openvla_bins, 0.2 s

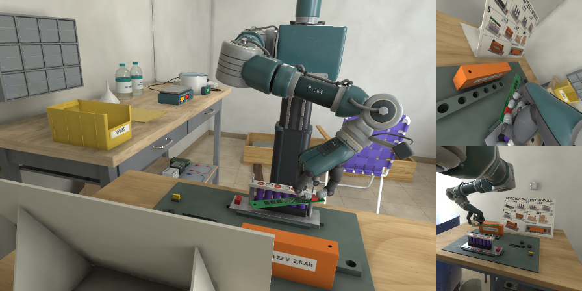R 202 115 636, -8 87 49, -98 3 -21, 5, tips 18 32 107, 19 59 108, 6 45 63, -10 43 56, -22 42 51. Base. Camera 1250, 4 -94 -35

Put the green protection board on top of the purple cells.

124 125 132 127 100 118 0 128 128 128 128 128 128 128 128 128 128 128 128 128 128 128 128 128 128
